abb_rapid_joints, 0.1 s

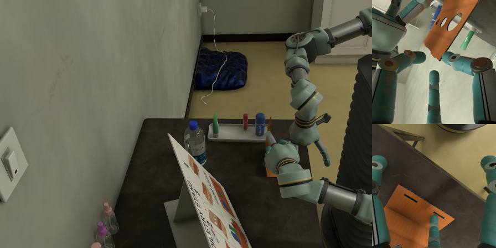R joints 74 -2 -92 86 -142 116 141, 411 80 24, -6 -12 -99, -1 99 -12, 142, tips 0 -82 147, 71 41 147, -71 41 147. L joints 38 45 -34 86 -79 80 50, 519 160 146, 9 -96 -26, 54 27 -80, 30, tips 0 23 146, 20 -11 146, -20 -11 146. Torso joints 265. Base. Camera 679 1140 978, 8 -79 -60, -100 -4 -8
T_ROB_R: MoveAbsJ [73.9,-2.5,-91.9,86.4,-141.8,116.3,140.6], vmax, fine, tool0;
T_ROB_R: g_MoveTo 142.1;
T_ROB_R: Set_thumb [0.0,-81.9,146.6];
T_ROB_R: Set_index [70.7,40.8,146.7];
T_ROB_R: Set_middle [-71.2,41.3,146.5];
T_ROB_L: MoveAbsJ [38.1,44.8,-34.3,86.3,-78.7,79.9,50.1], vmax, fine, tool0;
T_ROB_L: g_MoveTo 30.2;
T_ROB_L: Set_thumb [0.0,22.8,146.3];
T_ROB_L: Set_index [20.1,-11.5,146.1];
T_ROB_L: Set_middle [-20.4,-11.4,146.2];
Set_torso [265.2];
Set_base [0.0,0.0,0.0];

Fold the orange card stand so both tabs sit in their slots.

T_ROB_R: MoveAbsJ [73.7,-3.1,-92.4,84.4,-140.8,116.6,139.0], vmax, fine, tool0;
T_ROB_R: Set_thumb [0.0,-81.8,146.7];
T_ROB_R: Set_middle [-68.6,41.1,147.6];
T_ROB_L: MoveAbsJ [32.4,48.2,-32.2,93.0,-76.8,78.4,46.4], vmax, fine, tool0;
T_ROB_L: g_MoveTo 30.9;
T_ROB_L: Set_thumb [0.0,23.6,146.3];
T_ROB_L: Set_index [20.4,-11.6,146.2];
T_ROB_L: Set_middle [-20.7,-11.5,146.3];
Set_base [0.1,0.1,0.0];
